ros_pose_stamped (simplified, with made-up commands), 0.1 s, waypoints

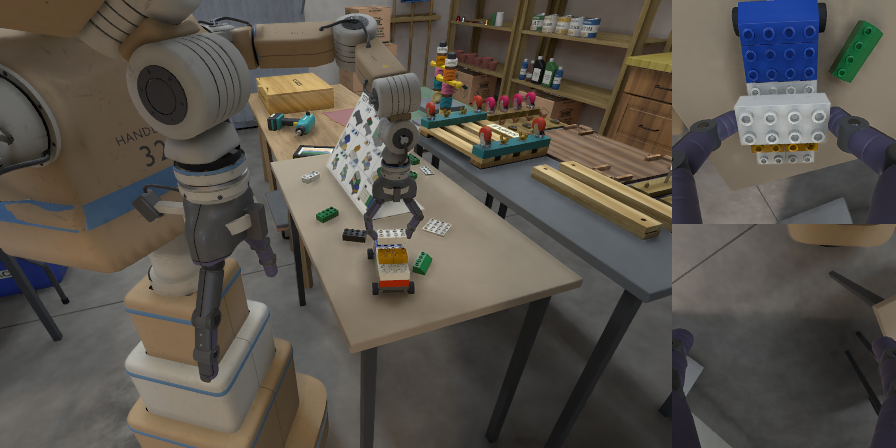R 319 -261 306, 0 0 -100, 0 100 0, 126, tips 0 -74 146, 0 74 147. L 429 192 119, 0 0 -100, 97 26 0, 57, tips 0 36 146, 0 -37 146. Base. Camera 500 -519 604, -23 81 -54, 97 25 -3
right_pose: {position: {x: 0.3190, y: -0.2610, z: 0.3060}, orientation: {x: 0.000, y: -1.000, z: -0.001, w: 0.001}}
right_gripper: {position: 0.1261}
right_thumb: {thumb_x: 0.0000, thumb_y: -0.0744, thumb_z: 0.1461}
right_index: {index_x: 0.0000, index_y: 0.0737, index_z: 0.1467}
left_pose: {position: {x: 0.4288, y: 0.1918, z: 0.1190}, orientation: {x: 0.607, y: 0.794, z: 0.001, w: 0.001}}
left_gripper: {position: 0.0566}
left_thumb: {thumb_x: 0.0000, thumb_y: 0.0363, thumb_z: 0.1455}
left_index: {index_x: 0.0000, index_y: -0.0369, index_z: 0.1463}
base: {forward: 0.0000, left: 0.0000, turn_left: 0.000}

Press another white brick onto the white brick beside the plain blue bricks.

right_pose: {position: {x: 0.3192, y: -0.2607, z: 0.3061}, orientation: {x: 0.000, y: -1.000, z: 0.000, w: 0.000}}
right_index: {index_x: 0.0000, index_y: 0.0736, index_z: 0.1468}
left_pose: {position: {x: 0.4274, y: 0.1930, z: 0.1187}, orientation: {x: 0.608, y: 0.794, z: 0.001, w: -0.002}}
left_gripper: {position: 0.0424}
left_thumb: {thumb_x: 0.0000, thumb_y: 0.0046, thumb_z: 0.1356}
left_index: {index_x: 0.0000, index_y: 0.0086, index_z: 0.1284}
base: {forward: 0.0001, left: -0.0005, turn_left: 0.001}
